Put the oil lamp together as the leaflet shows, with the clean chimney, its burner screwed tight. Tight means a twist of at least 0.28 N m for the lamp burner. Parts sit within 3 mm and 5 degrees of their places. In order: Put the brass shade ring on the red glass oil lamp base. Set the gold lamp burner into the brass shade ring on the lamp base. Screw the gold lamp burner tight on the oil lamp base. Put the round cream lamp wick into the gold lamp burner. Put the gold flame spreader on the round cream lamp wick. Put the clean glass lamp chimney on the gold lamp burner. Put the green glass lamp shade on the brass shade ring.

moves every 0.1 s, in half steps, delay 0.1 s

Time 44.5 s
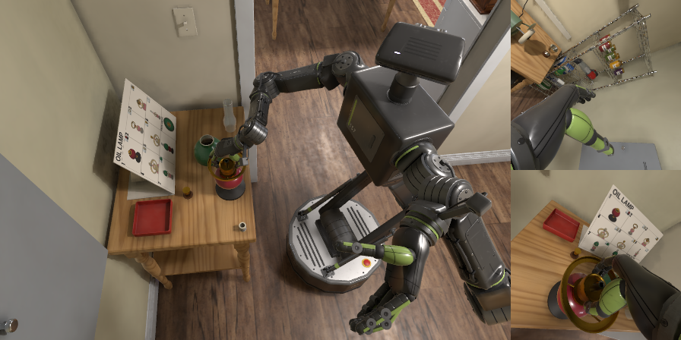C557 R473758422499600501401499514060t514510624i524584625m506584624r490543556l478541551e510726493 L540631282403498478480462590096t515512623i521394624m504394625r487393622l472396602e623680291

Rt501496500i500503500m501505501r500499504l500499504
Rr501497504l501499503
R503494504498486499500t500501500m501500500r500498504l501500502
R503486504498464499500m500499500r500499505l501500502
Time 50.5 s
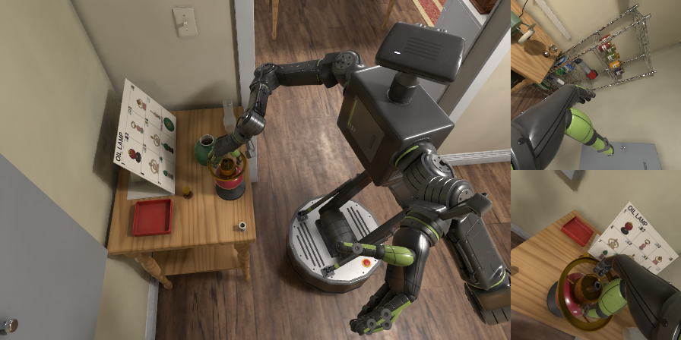C557 R473756422501600501402501479069t515504624i523589626m506588625r490540566l479539559e510722501 L540631282403498478480462590096t515512623i521394624m504394625r487393622l472396602e623680291

R500496504498400499500
R501498503498406499500
R500496500496410498500e502470522
R499498502496412498500
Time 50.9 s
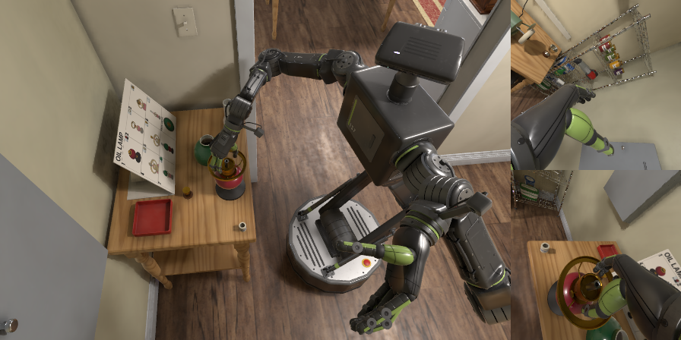C557 R474756423500600502441502419069t515504624i523589626m506588625r490540566l479539560e514715513 L540631282403498478480462590096t515512623i521394624m504394625r487393622l472396602e623680291

R499496502498414499500
R500498500498412499500
R502498501498404499500
R502498501498400499500t500503500m500499500
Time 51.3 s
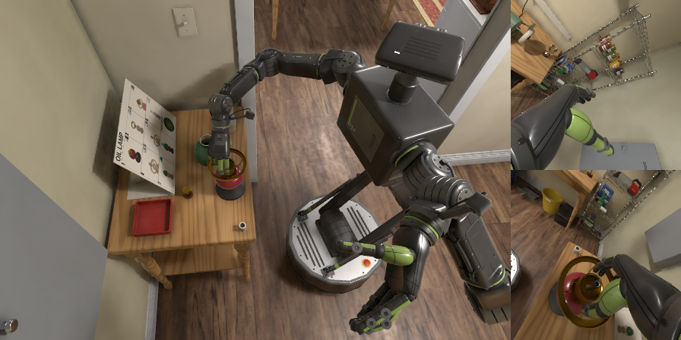C557 R473756423500600501513501401069t515504624i523589626m506588625r490540566l479539560e510713507 L540631282403498478480462590096t515512623i521394624m504394625r487393622l472396602e623680291

R502502501498398499500t500510500i500496500m500495500r500500499l500500499
R503506499500414500500t500504500i500499500m500498500r500500501l500501500
R502510501500436500500t500511500i500494500m500494500r500500498l500500498
R501508503500462500500t500504500m500495500r500500501l500500501
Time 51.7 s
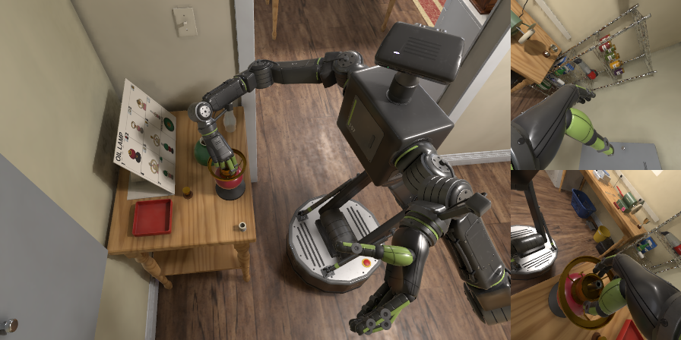C557 R473757422500600500566500425060t515511624i523587626m506585625r490540566l479539559e505713495 L539631281403498478480462590096t515512623i521394624m504394625r487393622l472396602e623680291

R503504504
R503502504502496501500t499499500i500501500m501500500r500500501
Rt500509499i500497499m500497499r500500499l501500499
R501500503t501517498i500493500m500493499r500500497l501500497
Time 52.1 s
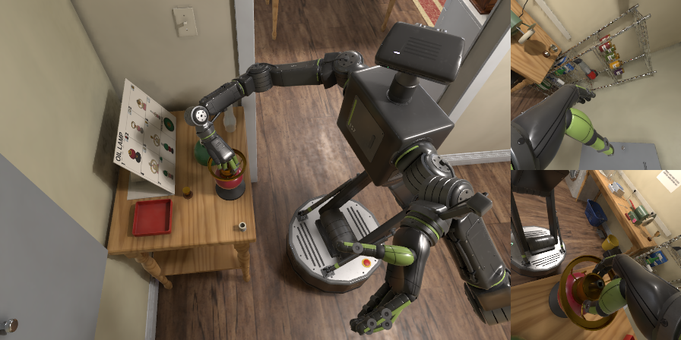C557 R473758423500600500574500433056t515512625i523584626m506583625r490540566l478539560e503713490 L540631282403498478480462590096t515512623i521394624m504394625r487393622l472396602e623680291

Rt501522496i499490499m500489498
Rr500500497l501500497
Rt501522496i499489499m500488498r500500497
Rl501500498
Rr500500497l500500498
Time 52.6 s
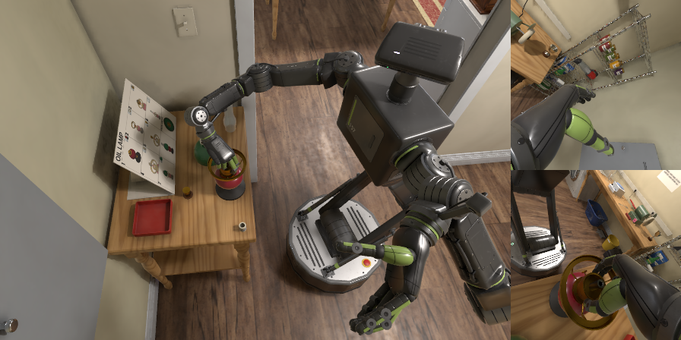C557 R473758423500600500574500433052t516515624i523582625m506582625r490540562l479539556e503713490 L540631282403498478480462590096t515512623i521394624m504394625r487393622l472396602e623680291

Rl500500498
R501498503500512500500
R501498503500532500500r500501497l500501498e506498528
R501500503500556500500
